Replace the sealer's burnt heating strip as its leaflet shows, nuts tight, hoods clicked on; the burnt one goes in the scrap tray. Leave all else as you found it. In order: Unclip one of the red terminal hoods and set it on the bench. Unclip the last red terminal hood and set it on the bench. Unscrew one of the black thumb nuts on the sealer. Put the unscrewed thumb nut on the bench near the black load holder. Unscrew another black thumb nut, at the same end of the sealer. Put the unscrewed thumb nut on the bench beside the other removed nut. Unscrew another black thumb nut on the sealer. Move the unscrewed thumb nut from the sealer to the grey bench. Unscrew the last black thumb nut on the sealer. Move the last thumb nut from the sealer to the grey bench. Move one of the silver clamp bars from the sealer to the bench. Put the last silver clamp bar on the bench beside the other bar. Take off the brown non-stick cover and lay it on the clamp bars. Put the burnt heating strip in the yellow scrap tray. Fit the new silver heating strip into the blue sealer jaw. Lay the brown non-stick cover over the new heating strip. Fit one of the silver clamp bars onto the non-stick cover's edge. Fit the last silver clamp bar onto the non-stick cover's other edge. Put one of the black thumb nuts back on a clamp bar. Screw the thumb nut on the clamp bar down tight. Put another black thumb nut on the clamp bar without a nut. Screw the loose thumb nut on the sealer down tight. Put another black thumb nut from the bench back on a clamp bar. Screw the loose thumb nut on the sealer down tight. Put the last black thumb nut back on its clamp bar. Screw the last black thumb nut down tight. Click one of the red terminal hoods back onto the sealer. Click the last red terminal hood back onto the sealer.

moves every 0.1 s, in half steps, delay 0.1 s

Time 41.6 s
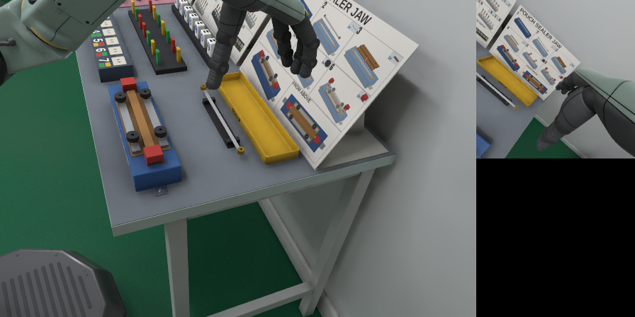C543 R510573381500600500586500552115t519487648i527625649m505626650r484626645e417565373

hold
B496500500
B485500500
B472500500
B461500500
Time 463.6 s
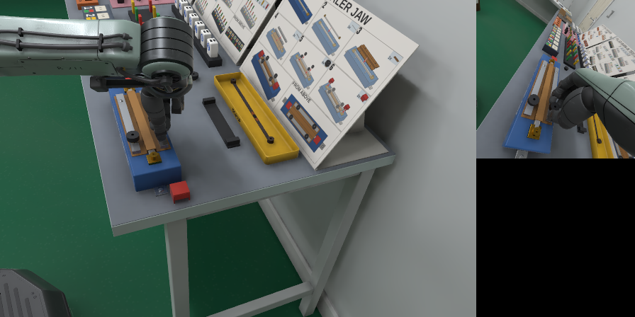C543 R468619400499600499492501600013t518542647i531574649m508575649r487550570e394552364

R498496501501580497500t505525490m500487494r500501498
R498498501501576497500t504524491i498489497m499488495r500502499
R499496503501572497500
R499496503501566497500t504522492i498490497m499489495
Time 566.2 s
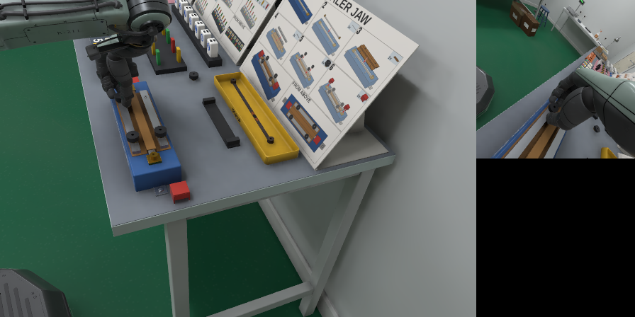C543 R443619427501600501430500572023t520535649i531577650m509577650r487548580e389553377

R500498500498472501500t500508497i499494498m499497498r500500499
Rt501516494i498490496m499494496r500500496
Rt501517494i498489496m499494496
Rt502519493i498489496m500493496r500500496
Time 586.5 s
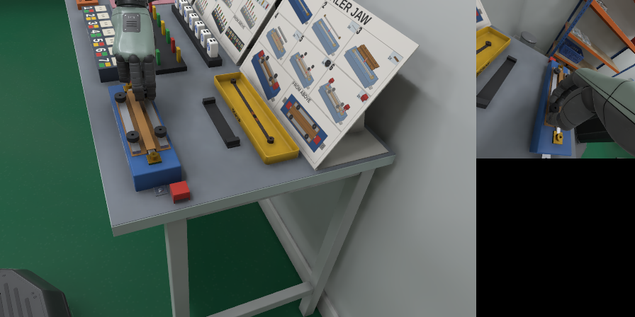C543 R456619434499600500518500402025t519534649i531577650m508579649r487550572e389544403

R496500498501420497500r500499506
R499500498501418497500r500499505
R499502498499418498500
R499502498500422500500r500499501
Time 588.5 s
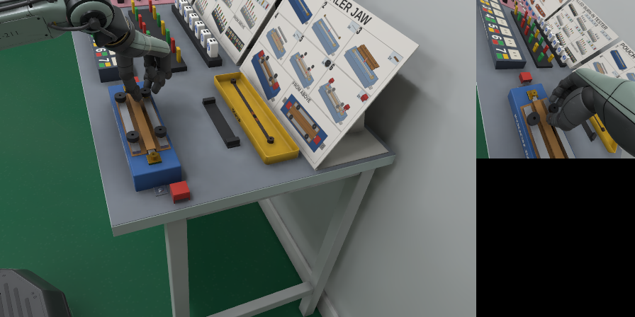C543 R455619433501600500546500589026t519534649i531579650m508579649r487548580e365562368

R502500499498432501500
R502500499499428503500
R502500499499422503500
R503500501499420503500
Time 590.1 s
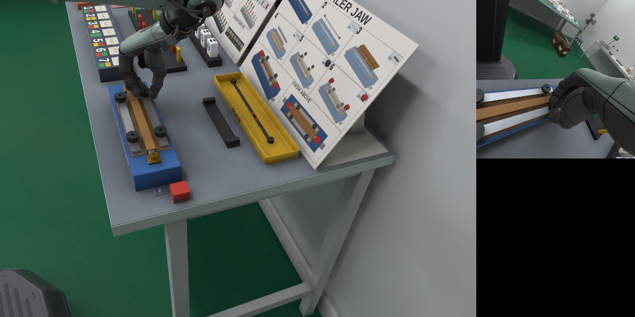C543 R456619433500600500409500541015t519541648i531575649m508574649r487548576e413533391

R499498498500560500500t504527490i498486496m500488496r500500497
R497498499500572500500t503519494i498489497m500492497r500501497
R497500499500578500500t504519494i498490497r500501497
R497500499500580500500t504517495i498492497m500493497r500501497
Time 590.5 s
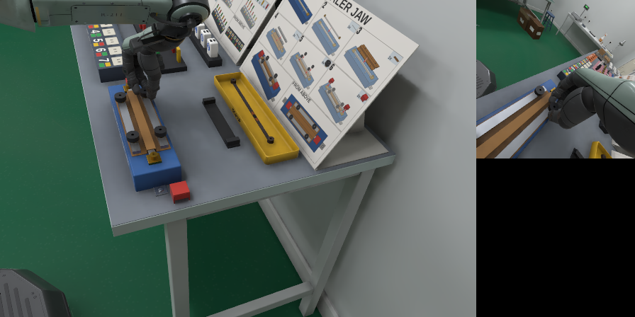C543 R456619432500600500437500577015t518540648i531574650m508574649r487549572e403544383

R497500499501582497500t503514496i498493498m500495498r500501497
R497500499501582497500t503512496i499494498m500496498
R497500499502580499500t502511497m500497499r500501498
R498500501502576499500r500502499
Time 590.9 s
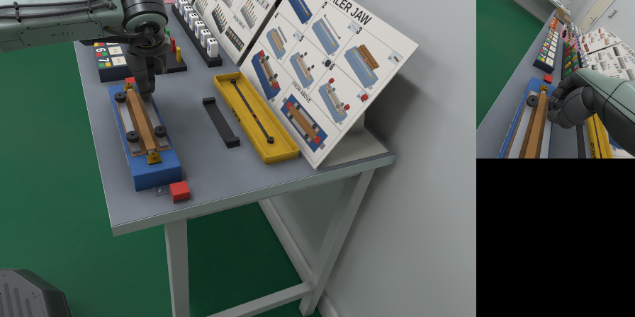C543 R456619432500600499494501600016t519539648i531575650m508574649r487550569e385556374

R497500502502572499500t502514496i498493498m500495498
R498500504501568497500t503515496m500494498
R499498503499564498500t503515495
R499498503499560498500
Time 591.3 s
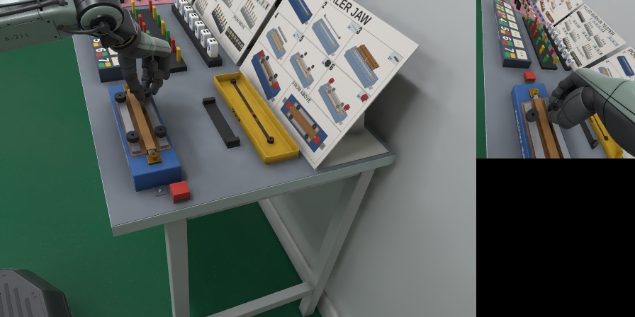C543 R455619432499600500546500589016t518539648i530574650m508574649r487552568e369561369

R499500503501556497500
R499498503501554497500
R499498503499552498500t503516496i499493498
R501498504499550498500t503517495
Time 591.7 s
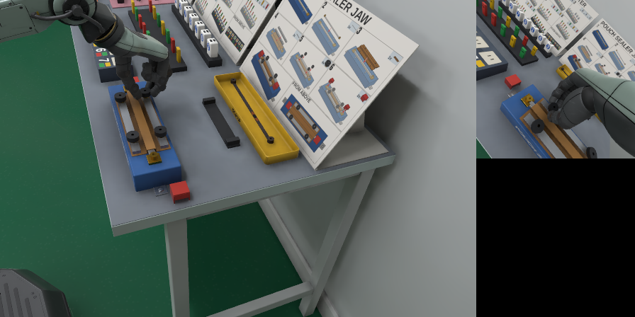C543 R455619432499600500579500561016t519539648i530574650m508574649r487552568e360563367

R501498504502550499500
R501498504502550499500t504516495
R502498503499552498500t504515496
R502498503497556499500t504514496i499494498
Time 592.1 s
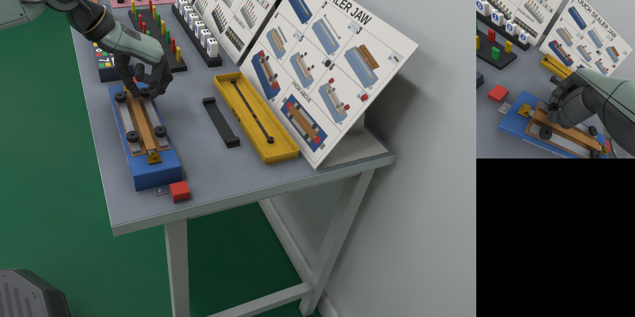C543 R455619432500600501597500526016t519539648i531574650m508574649r487552568e358563368

R501498504499558498500t503513496m500495498
R503498505499562498500
R503498505500566500500
R503498505500570500500t503515496
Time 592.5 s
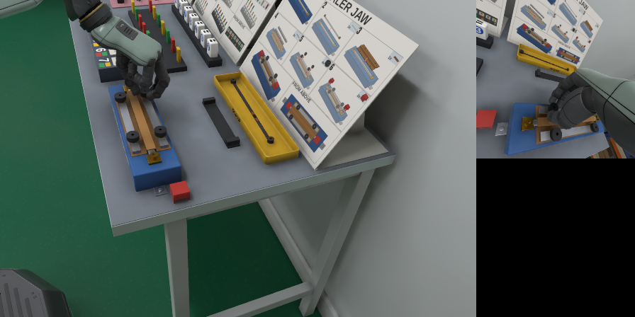C543 R455619433500600501598500480016t519539648i531574650m508574649r487552568e361562374

R503498505498574501500t503516495
R503498505498578501500i499493498
R505498504498580501500t504516495m499494497
R505498504498580501500
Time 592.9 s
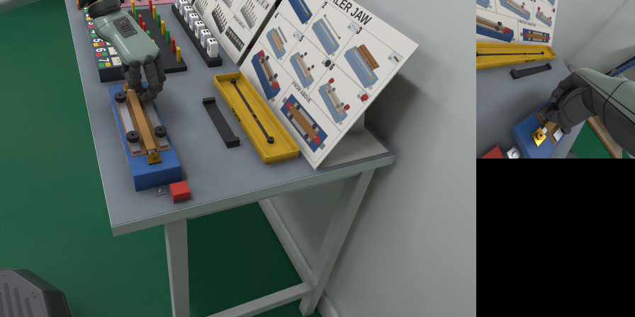C543 R455619433500600501571501429016t518539648i531574650m508574649r487552568e371558386

R505498504498580501500
R507498503498576501500t504517495i499492498m500493498
R506498501498572501500t504515496i499493498m500494498
R506496501498550501500t502506498i499497499m500497499
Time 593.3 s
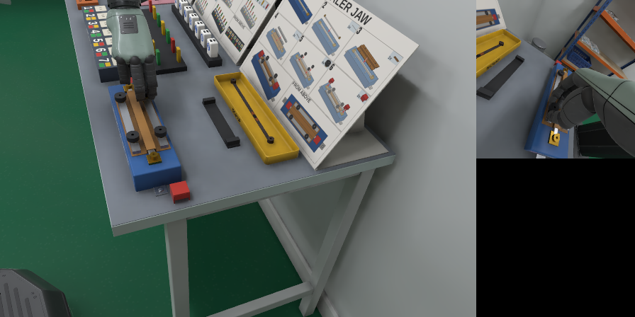C543 R455619434500600500519500402015t518540648i531574650m508574649r487552568e385548400

R504498499500522500500t500499500i500501500m500500499
R503498501500508500500
Rt501499500i500501500m500501500
R503498501i500501500m500501500
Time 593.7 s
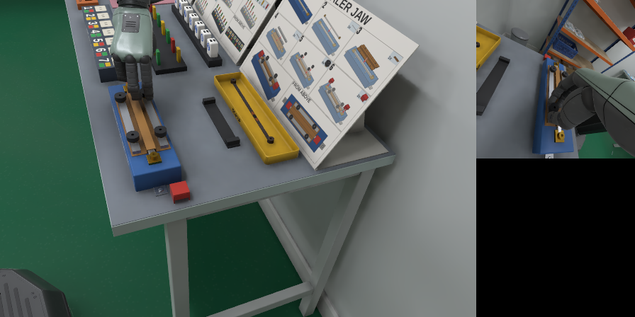C543 R455619433501600500501500400019t518538648i531575650m508576649r487552568e391542405

Rt501498500i500503500m500502500
Ri500502500m500502500
hold
R500500500501486502500
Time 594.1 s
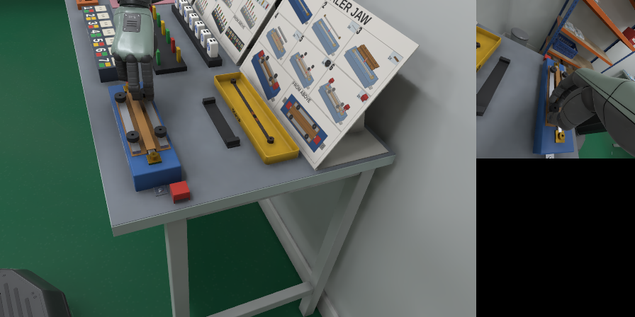C543 R456619434500600500501500400023t519536648i531578650m508578649r487552568e392541405

R498502501501456502500t500498500r500498505
R497504499500432500500t501498500i500501500r500499506
R496502498499422498500r500499506
R496500498501420497500r500499506
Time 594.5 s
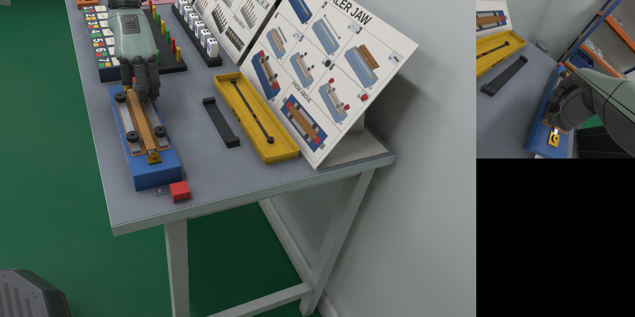C543 R456619434499600500538500407025t519534648i531578650m508578649r487550573e384548400

R496500498502418499500r500498505
R499502498502420499500r500498504
R499500498501422497500m501500501
R499500498501424497500r500500501
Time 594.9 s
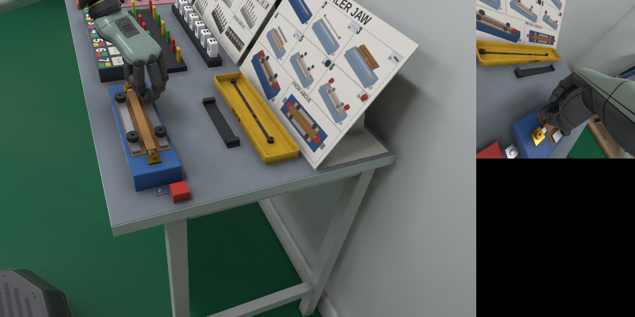C543 R455619433499600500585501447025t519534648i531579650m508578649r487548578e370558385

R498500497502428499500r500500501
R498500497502434499500
R501500497502438499500
R502502499502440499500
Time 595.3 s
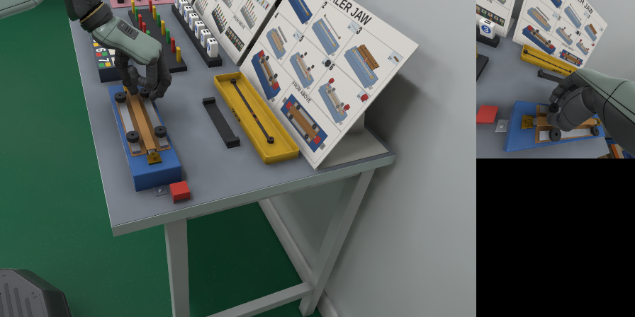C543 R455619433500600499600500498025t519534648i531579650m508579650r487548579e361562373

R502500499502444499500
R499500498502448499500
R499500498503450501500
R502500499503450501500
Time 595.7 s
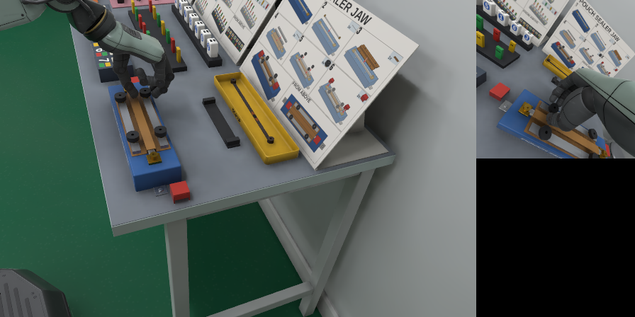C543 R455619433500600499592500540025t519534648i531579650m508579650r487548580e358563368

R502500499502450499500
R502500499500450500500
R502500499501448502500
R502500499501446502500
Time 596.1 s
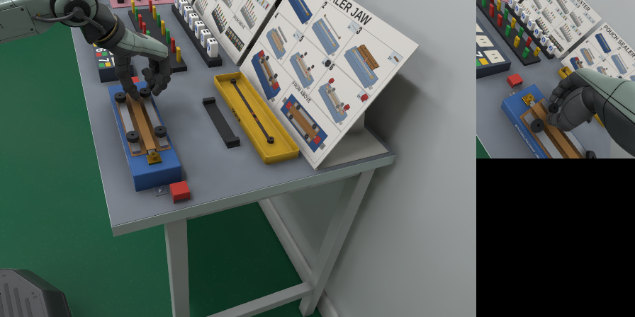C543 R455619433501600500569500572025t519534648i531579650m508579650r487548580e360563367

R502500499500442500500
R502500499500438500500
R502500499499434503500
R502500499499430503500
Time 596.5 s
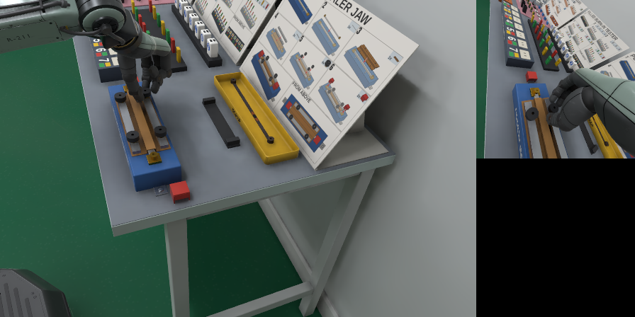C543 R455619433501600500530500596025t519534648i531579650m508579650r487548580e369561369

R502500499498424501500
R502500499498422501500
R503500501499420503500
R501500502499418503500
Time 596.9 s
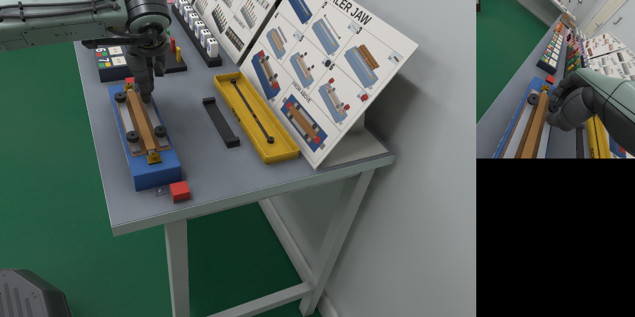C543 R456619432501600500471500596025t519534648i531579650m508579650r487548580e386555374

R501498502498422501500
R500498500498426501500t500501500i500498500m500497500
R500498500497430502500t500504500i500495500m500495500
R500498500497434502500
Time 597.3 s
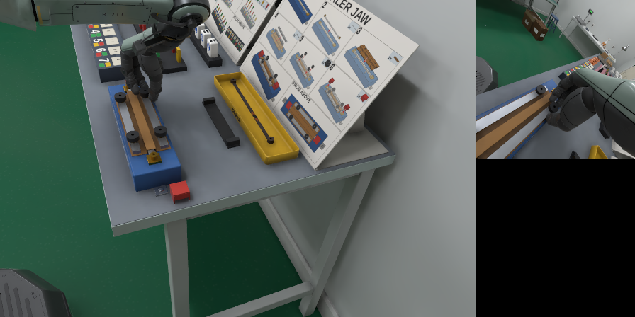C543 R456619433501600501423500564024t519534648i531578650m508577650r487548580e404543383

R500498500498452501500t500504500
Rt500502499m500497499
R499498498497496499500t501512497i498493498m499493497r500501497
Rt502521493i498488496m499489495r500500496
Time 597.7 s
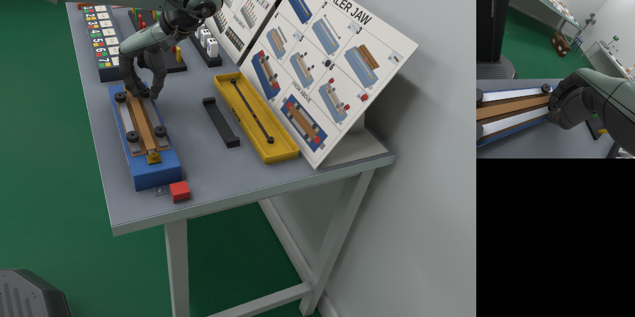C543 R456619433500600501408500540018t520538648i531576650m508574650r487548580e413533391

Ri498488496
R501498497500516500500t503520493r500500497
R499498498500542500500t503518494m500491496r500500497
R498498497500560500500t502515495i498491497m500492497r500500497
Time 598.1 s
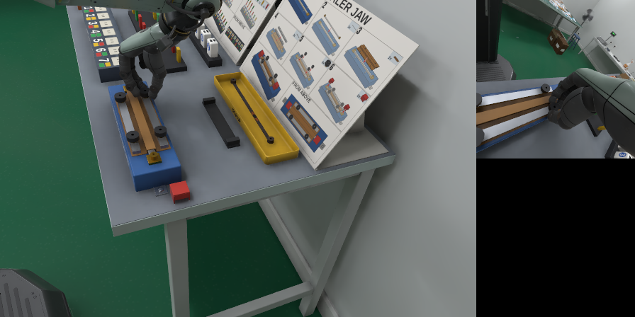C543 R456619433500600500412500548014t519540648i531575650m508572649r487549575e412535390

R498498497500570500500r500500497
R498498497502576499500t502514495m499493496r500501497
R498498497502580499500t503513496i499492497m499493497r500501497
R497498499502582499500
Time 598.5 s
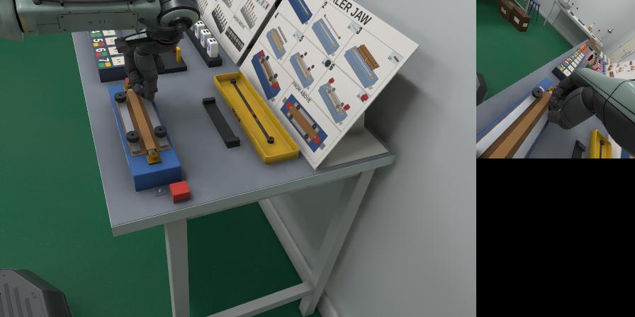C543 R456619432500600499450501587014t519540648i531575650m508573649r487549571e398548380

R497498499502582499500t503515495i499491497r500501498
R497498499502580499500t503517494i498490497m500492496r500501498
R497498499502576499500
R498498501502572499500t503519494i498488497m500490496r499502499
